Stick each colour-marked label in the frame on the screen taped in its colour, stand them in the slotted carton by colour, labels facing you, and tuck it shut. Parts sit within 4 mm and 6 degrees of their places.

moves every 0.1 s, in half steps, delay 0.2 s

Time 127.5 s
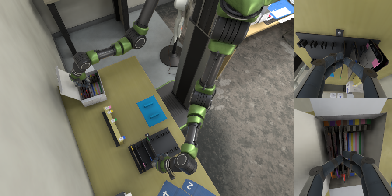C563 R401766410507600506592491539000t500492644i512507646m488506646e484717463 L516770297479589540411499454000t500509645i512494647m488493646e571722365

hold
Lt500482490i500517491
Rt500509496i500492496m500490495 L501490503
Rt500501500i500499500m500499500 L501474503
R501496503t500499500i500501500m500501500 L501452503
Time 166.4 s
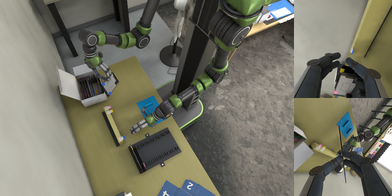C563 R445726397555569452579439502000t500492644i512506646m488507646e490720467 L481767334417502444492599515012t500515645i512486646m488486646e599726408

L486518491489500495500
L474534486483500490500
L465542481480498486500
L462540482480500486500
L464530483485500491500
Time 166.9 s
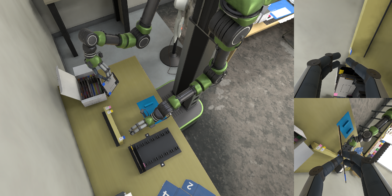C563 R445726397555569452579439502000t500492644i512506646m488507646e490720467 L479770332417502444496599509012t500515645i512486646m488486646e595727405

L467518485
Rt500514493m500487493 L473508487t500497500i500504500m500504500
L480502491499500497500t500496500m500505500
L487498494i500505500
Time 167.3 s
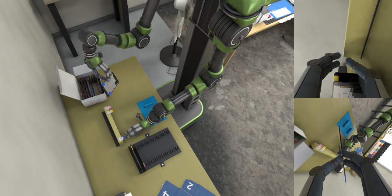C563 R445726397555569452579439502000t500492644i512506646m488507646e490720467 L473775330417501444500600501012t500515645i512486646m488486646e590728402

Lt500496500i500505500m500505500
Lt500496500i500505500m500505500
Li500505500m500505500
Lt500496501i500504500
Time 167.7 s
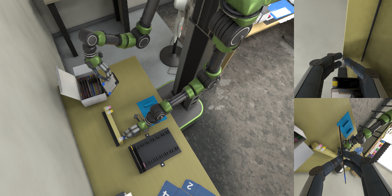C563 R445726397555569452579439502000t500492645i512506646m488507646e490720467 L470775328417502444502600501002t500510645i512491647m488491647e587728400

Lt500499500i500501499m500501499
Lt500498499i500502499m500502499
hold
Lt500496499i500504499m500504499
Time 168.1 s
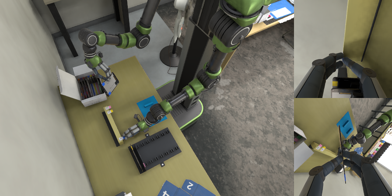C563 R445726397555569452579439502000t500492645i512506646m488507646e490720467 L470775328417502444502600501000t500508646i512493647m488494647e587728400

R503502495t500517491i500484493m500484493 L501496503t500498499i500502499m500502499
R502506486t500518490i500484492m500484492 L501494503t500500501i500499500m500499500
R503512475 L501488503t500502500i500498500m500498500
R502516468i500484492m500483492 L502482501t500504500i500496500m500496500
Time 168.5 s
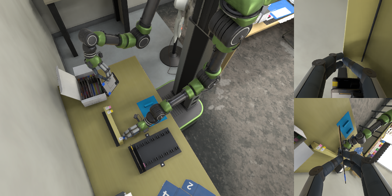C563 R445727396555569452579439502000t500492644i512506646m488506646e490720467 L470775328417502444502600501000t500508645i512494647m488494647e587728400

R503518466 L509474504t500505500i500495500m500495500
R503518464498500499500 L522468510t500507500i500493500m500493500
R503516464 L533460520502498505500t500506500i500495500
R503516464 L536452532508494512500t500505500
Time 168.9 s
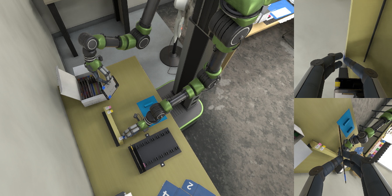C563 R445729391555569453579439503000t500493644i512506646m488506646e489720465 L471772329417502444502600501005t500512646i512490647m488490647e589728401

R503516464500500500500 L533446542515490520500t500503500
R503518464 L524442549520486527500
R503518466 L518442550523484531500
R503518464 L514444551524484533500
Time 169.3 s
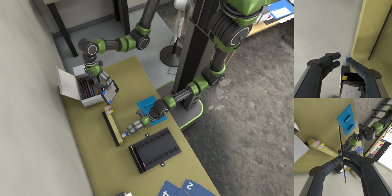C563 R446732385555568452579438503000t500492644i512506646m488506646e489719462 L476765333419499441495600506015t500518646i512486647m488486647e597727405

R503518464 L512448550524484533500
R503518466 L509450546522484532500t500499499
R503518466 L510452544521486530500
R503518466 L509454542520486529500t500498500
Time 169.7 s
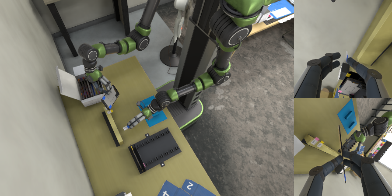C563 R446735379556568453578438503000t500492644i512506646m488506646e488718460 L478756341426494433476596518015t500518646i512486647m488486647e604725405

R503516464 L509456542520486527500
R503516464 L507456541520486527500
R503516464 L508456539520488527500t500499500
R503518466 L508456539519488526500
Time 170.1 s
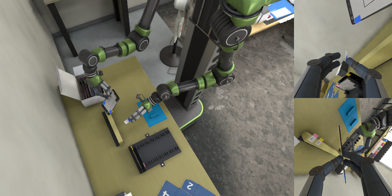C563 R446738374556568453579438503000t500492644i512506646m488506646e488717458 L480750347432492427462589525014t500517645i512486647m488486647e607724403

R503518466498500499500 L510458540519486526500
R503518466 L509456542520486527500
R507514466 L507458541520486527500
R512508470 L503462537519488526500
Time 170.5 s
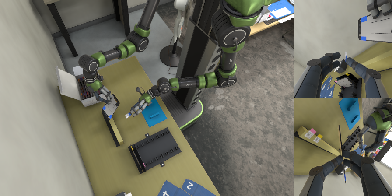C563 R446742367556568452578438503000t500492644i512506646m488506646e487715454 L481742354440491421446578532013t500516645i512486647m488486647e610724398

R521498474 L496472531517490521500t500504500i500496500m500496500
R531488481 L488482525512492517500t500505500
R543478487 L480496519508494510500t500506500
R553468496 L473510512
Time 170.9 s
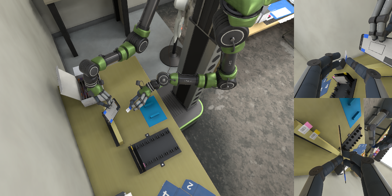C563 R448743362556568452578438503000t500492644i512506646m488506646e488714452 L481736359446492416434566536016t500517645i512484647m488484647e609724395

R554464498 L473514505
R548468500497496501500
R538472498494490504500 L492504503502502501500
R530476496490484508500 L497500501503504499500t500499500
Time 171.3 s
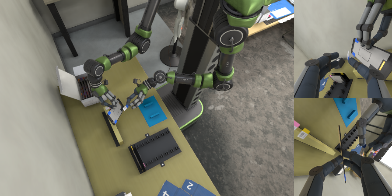C563 R456738361556568452578438503000t500492644i512506646m488506646e491716452 L477737361449492415431563536023t500522645i512482647m488482647e604726395

R527480495484476510500 L500498500503506497500
R524482496481472513500 L503498499504508495500
R523484498480468515500 L503498499506510496500t500499500
R521484499477466516500 L502498501506510496500t500499500
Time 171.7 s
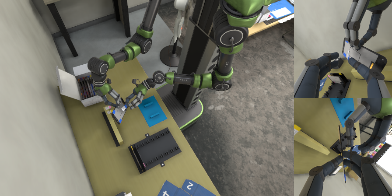C563 R461735360557568453580441512000t500492644i512506646m488506646e493716453 L476738361447493415432563538023t500522645i512482647m488482647e604725395

R518486499476464518500 L500496500506510496500t500499500
R515488500474462519500 L501498498507510494500t500499500
R513490500474464519500 L501498498507510494500t500499500
R511492501476466518500 L500498500506510496500
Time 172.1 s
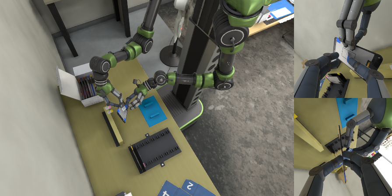C563 R464733360559567456580451534000t500492644i512506646m488506646e494718454 L476738361443497418436563543022t500521645i512482647m488482647e606725396

R506492501481474513500 L502498501503508497500
hold
R502496501
hold
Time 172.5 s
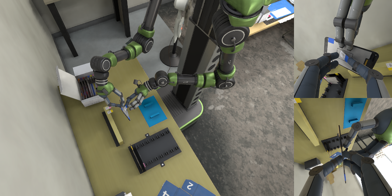C563 R466731359561568459576466556000t500492644i512506646m488506646e495718456 L476738360438502422440563549021t500520645i512482647m488482647e608724397

R502500501500498500500
Lt500500501
R501498503
hold
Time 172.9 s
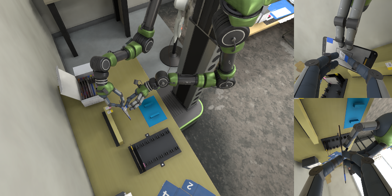C563 R466731359561567459575467558000t500492644i512506646m488506646e495718456 L476738360438502422440563550021t500520645i512482647m488482647e608724397

hold
hold
hold
R502498505497494503500 L501498503501502498500t500500499
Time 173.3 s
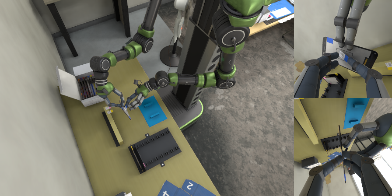C563 R466731359562567460574467558000t500492644i512506646m488506646e494718456 L476738360438502422440563550021t500520646i512482647m488482647e608724397

R503498508491486505500t500517491i500483491m500483491 L499498502503504499500
R505496509488480508500 L500498500503504497500
R507496508484476510500 L502498501503506497500
R510494507483476512500 L502498501503506497500
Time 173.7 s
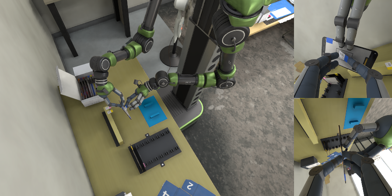C563 R466731360562567460573468561000t500492644i512506646m488506646e494718456 L476738360437503422441563550021t500520646i512482647m488482647e608724397

R511494505483476512500 L502498501503506497500
R509496504485478508500 L502496501503506497500t500501500
R507498503488482508500 L502498501
R505498504493486506500 L501498498503504499500
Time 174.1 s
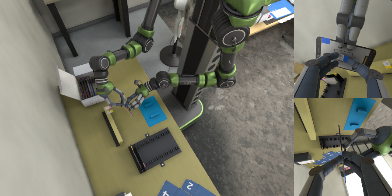C563 R467731361563568463566478572000t500492644i512506646m488506646e495719457 L476738360435506425444563554021t500520645i512482647m488482647e609724398

Lt500503500i500497500m500497500
R504496502497496501500 L502498501t500502500
Li500496500
R504496502
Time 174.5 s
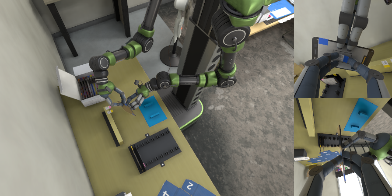C563 R468731361564569465560485579000t500492644i512506646m488506646e494719457 L476738360433507426446563556023t500522645i512482646m488481647e609724399

R504496502 Li500497500
Li500497501
hold
R502498501
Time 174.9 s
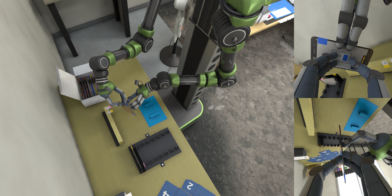C563 R468730361564568465560485579000t500492644i512506646m488506646e495719457 L476737360433507426446563556026t500522645i512479646m488479647e609724399

hold
R502498501500498500500
hold
Li500499501
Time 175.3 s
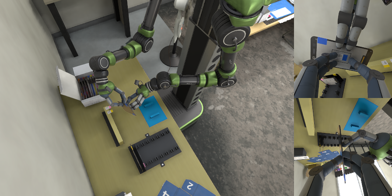C563 R468730361564568465559485579000t500492644i512506646m488506646e494719457 L476738360433507426446563556027t500522645i512478647m488479647e609724399

hold
R501494503
R504486502499496502500 L499500502501500498500i500500501
R504478500 Li500501500
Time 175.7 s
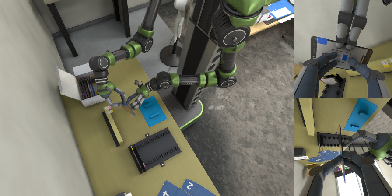C563 R468730361564568465559485579000t500492644i512506646m488506646e494719457 L476738360433507426446563556027t500522645i512478647m488479647e609724399

R504476500 Li500501500
R497480492 L505498504i500501499
R484488477 L510498511
R480494473 L513496515
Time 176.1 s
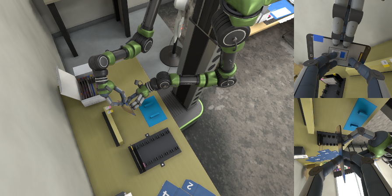C563 R468727360564569466558486580000t500492644i512506646m488506646e493718456 L476738360433508426446563556027t500522645i512478647m488479647e609724399

hold
hold
R498498499
hold
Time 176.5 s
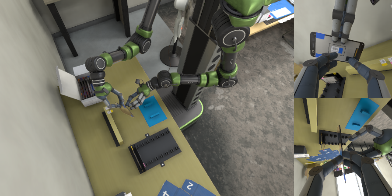C563 R466726357565568466558486581000t500492644i512506646m488506646e491716453 L477737362433508426446563556026t500522645i512479646m488479647e611723399

hold
R482500496 L516498485512498499500t500496500i500504500m500505500
R463500494499500502500 L529496467524498496500t500495500i500505500
R447494504498502508500 L541494451535496492500m500505500
R443488522499506517500 L546492444540494490500t500498500i500502500m500501500
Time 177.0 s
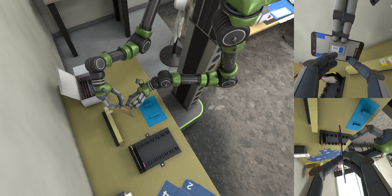C563 R464726356564568466558486580000t500492644i512506646m488506646e489715452 L479737361433511426446561558023t500521645i512480647m488481647e612723400

R446482541499512526500 L547492438543494489500t500495498i500504498m500505498
R450480556499514530500 L546494433546494491500t500498500i500502500m500502500
R452480566501516531500 L544496428548494491500t500495499i500504499m500505499
R453482568504516530500 L542500425549494490500t500490496i500507498m500508497
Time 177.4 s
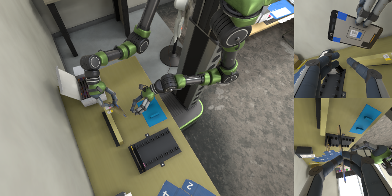C563 R455725359556574463562492578000t500492644i512506646m488506646e488715454 L486737351437531429448550569014t500516645i512484646m488485646e610723409

R450484569508518530500 L539506421549494490500t500501501i500500501m500499501
R448488569509518528500 L536508418549492490500m500497501
R449492567512520527500 L533514414550492488500t500506503
R449494567514520526500 L530516412550492488500
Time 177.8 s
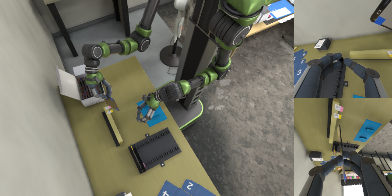C563 R447723369541582460569501573000t500492644i512506646m488506646e490718458 L492738340441550437448535578003t500510643i512489645m488490645e601725412

R449498567516520523500 L527520409550494488500
R449502567519520522500 L523524407550494488500
R449508567520520518500 L520526404550492488500
R447512566523522517500 L517530402550492488500
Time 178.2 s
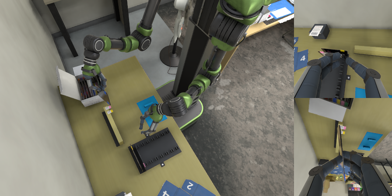C563 R438722379524590463576507565000t500492644i512506646m488506646e491719462 L496742326446570452446515583012t500516646i512486647m488486646e586728403

R448518564526522516500 L512534402550492488500
R449522562527520513500 L509536400550494488500
R450526561528520511500 L504538401548494487500
R449530558530520507500 L502540402545494488500
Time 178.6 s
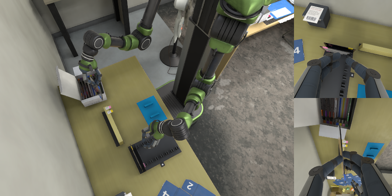C563 R428725391510596473583507555000t500492644i512506646m488506646e491720464 L499748309454585475443493582013t500516646i512486647m488486646e572726379

R451534552532518506500 L498540409543492489500
R455538550534516503500 L498538420537494491500
R458540547535516501500 L496530437529494494500
R459542545534514498500 L498520457522490495500
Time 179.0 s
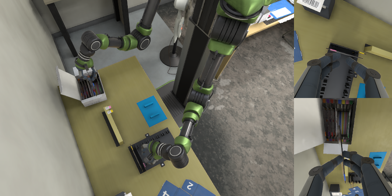C563 R420730400504599489588502547000t500492644i512506646m488506646e489719463 L499755293460592497439476576013t500516646i512486647m488486646e565719359

R461542541535512496500 L499510478529456496500
R465542537533510495500 L500504491539416492500
R470536530529510494500 L503502499546386491500
R477528525522508495500 L501498503551372490500
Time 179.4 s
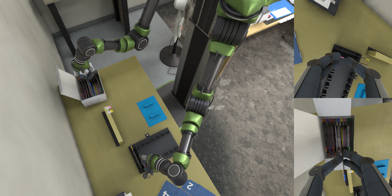C563 R413737408505599509592492539000t500492644i512506646m488506646e486717460 L499759286463592507429467562013t500516646i512486647m488486646e565716353

R486516516 L500496504553366491500
R493508510507502499500 L500494504550372492500
L498494504535406496500
L498494504520446500500
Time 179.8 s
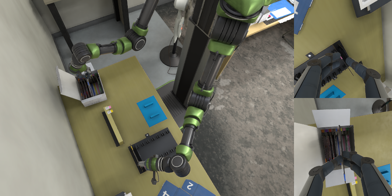C563 R409742411508598520593485534000t500492644i512506646m488506646e483715458 L499759286464593507407464501013t500516646i512486647m488486646e568721362

hold
hold
hold
hold
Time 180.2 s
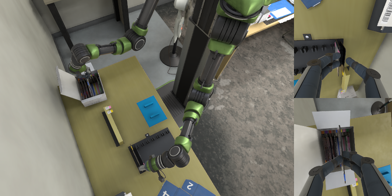C563 R409742412509597521593485534000t500492644i512506646m488506646e483715458 L499759286462592507415469458013t500516646i512486647m488486646e569723368

hold
R501514503 L504506502
R501532503 L505516503498500499500
R501558503 L509528504
R504574502 L511534505499500497500
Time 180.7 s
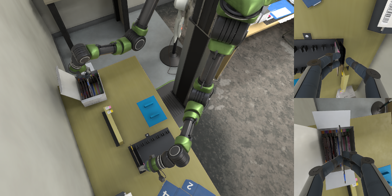C563 R409743411508597521593485534000t500492644i512506646m488506646e484715458 L499759286462592507415469458013t500516646i512486647m488486646e569723369

R503572499 L508538506
R504562495 L506536505
R503552497496500498500 L503534503
R503546499492500498500 L503530503t500495500i500505500m500504500
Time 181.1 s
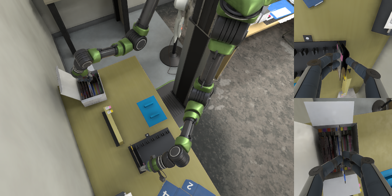C563 R409753411509597521593484534000t500492644i512506646m488506646e485716460 L500764286463593507415469458013t500516646i512486647m488486646e570724370

R498546510481500493500 L502518501m500505500
R495546520473500492500 L500510500t500494500i500506500
R495534520476500491500 Lt500494500i500506500m500505500
L499498502t500494500i500506500m500505500
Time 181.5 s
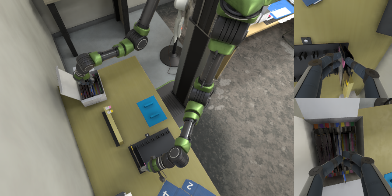C563 R409762411511598516592484535000t500492644i512506646m488506646e487718463 L501770286463593507415470458005t500512646i512489647m488489647e570724370

Lt500499499i500501499m500505500
Lt500495497i500504498m500504498
Lt500487493i500510495m500510495
Lt500479488i500516492m500514492
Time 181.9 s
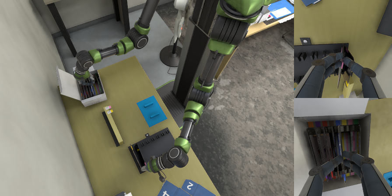C563 R409766413514599507592484536000t500492644i512506646m488506646e487719465 L500770286464593506415469458000t500509646i512492647m488492647e570724370

Rt500509496i500491496m500491496 L499492502503500493500t500478488i500518491m500516492
R501496503t500499500i500499500m500499500 L497482501510500478500
R501494503t500499500i500502500m500502500 L494472499518500466500t500480489
Rt500498500i500503500m500503500 L494466499521500459500
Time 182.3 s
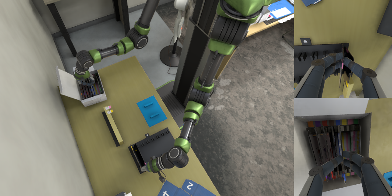C563 R409766413514599507592484536000t500492645i512506646m488506646e487719465 L501770286466594507414472457000t500507644i512493646m488493646e569723369

R502472501 L496454498521500459500m500516492
R509432500497502501500t500499500 L500436500516500466500
R527404495493504506500t500494500i500507500m500507500 L506410505511500476500
R552400489488508512500i500507500m500507500 L512388512
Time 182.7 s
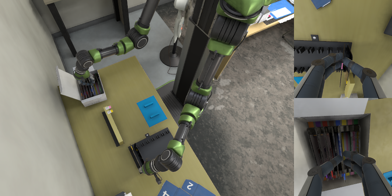C563 R409764413514599507592484536003t500489645i512509646m488509646e487719465 L500764286486597518410495456000t500507644i512493646m488493646e562719360

R577414481485512517500t500494500i500507500m500507500 L507384528499504497500
R597428472481516522500 L495398553490510507500
R606436466478518523500 L479422578483516514500
R610442463476518524500 L465444599477520520500
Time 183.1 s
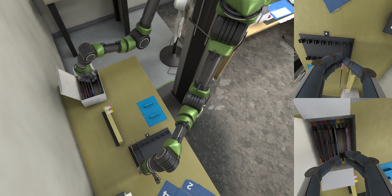C563 R417748410507600500594493533015t500483645i512516646m488515646e495722467 L501748288493598520410502457000t500507644i512493646m488493646e561718359

R612446459473520525500 L457458612474524523500
R613448456472520527500 L454466618472526527500
R612452453471520529500 L453468619470528526500
R609454449473520529500 L452468621470528526500
